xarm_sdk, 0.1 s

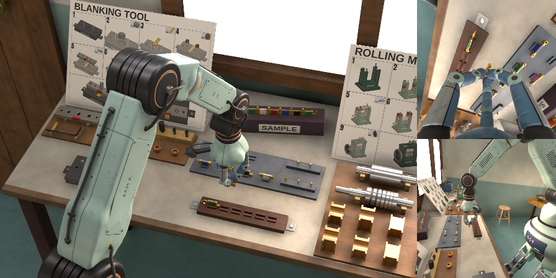R 433 -187 866, -3 1 -100, 99 -14 -3, 0, tips 0 -10 146, 6 5 144, -5 4 145. Camera -641 -396 2171, 67 16 -73, 18 -98 -5
arm.set_servo_cartesian([433.3, -187.3, 865.7, -178.2, -0.4, 82.1])
arm.set_gripper_position(2)
arm.move_thumb(0.0, -10.1, 145.8)
arm.move_index(6.2, 4.6, 144.4)
arm.move_middle(-4.9, 4.3, 145.3)

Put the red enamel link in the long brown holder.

arm.set_servo_cartesian([394.7, -206.1, 861.7, -177.0, -0.4, 82.5])
arm.set_gripper_position(18)
arm.move_thumb(0.0, 5.0, 137.6)
arm.move_index(-9.1, -5.5, 133.0)
arm.move_middle(11.1, -7.6, 133.2)
